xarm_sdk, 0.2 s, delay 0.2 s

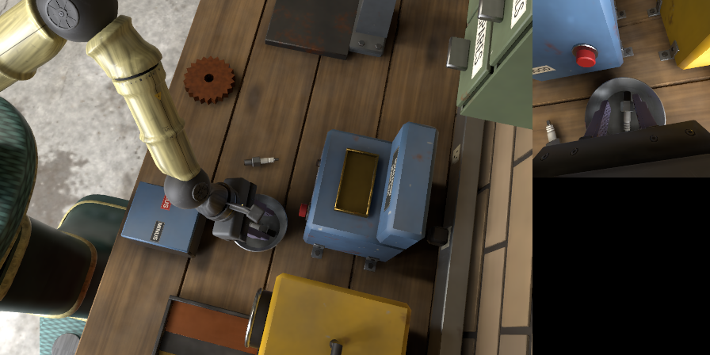R 93 -578 35, 4 -57 -82, -100 -6 0, 40. Camera -105 -644 938, 31 9 -95, 24 -97 -2
arm.set_servo_cartesian([93.0, -578.1, 35.0, -179.7, -34.8, -86.9])
arm.set_gripper_position(307)

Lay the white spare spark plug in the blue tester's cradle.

arm.set_servo_cartesian([116.6, -558.1, 90.1, -179.5, -37.5, -83.4])
